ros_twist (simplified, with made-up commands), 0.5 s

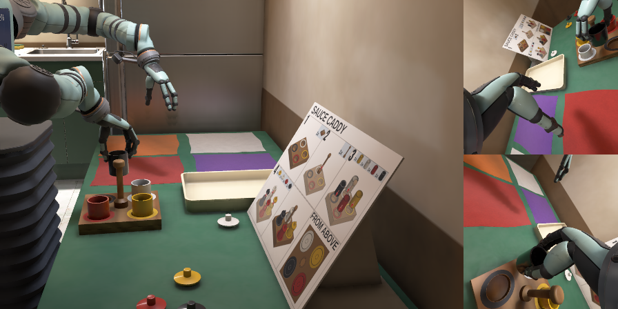R 354 -57 128, 1 1 -100, 83 56 1, 40, tips 13 10 105, 18 63 105, 4 64 105. L 439 173 201, 0 0 -100, -70 72 0, 81, tips 13 10 103, 18 -89 104, 3 -89 105. Base. Camera 531 -1219 483, 8 95 -29, 100 -8 1

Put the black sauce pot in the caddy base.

right_twist: {linear: {x: -0.071, y: -0.043, z: -0.047}, angular: {x: 0.00, y: 0.00, z: 0.01}}
right_gripper: {position: 0.025}
right_thumb: {thumb_x: -0.002, thumb_y: 0.000, thumb_z: 0.000}
right_index: {index_x: 0.000, index_y: 0.000, index_z: 0.000}
right_middle: {middle_x: 0.000, middle_y: 0.000, middle_z: 0.000}
left_twist: {linear: {x: 0.000, y: -0.001, z: 0.000}, angular: {x: 0.00, y: 0.00, z: 0.00}}
left_gripper: {position: 0.081}
left_thumb: {thumb_x: 0.000, thumb_y: 0.000, thumb_z: 0.000}
left_index: {index_x: 0.000, index_y: 0.000, index_z: 0.000}
left_middle: {middle_x: 0.000, middle_y: 0.000, middle_z: 0.000}
cmd_vel: {linear: {x: 0.000, y: 0.000}, angular: {z: 0.000}}
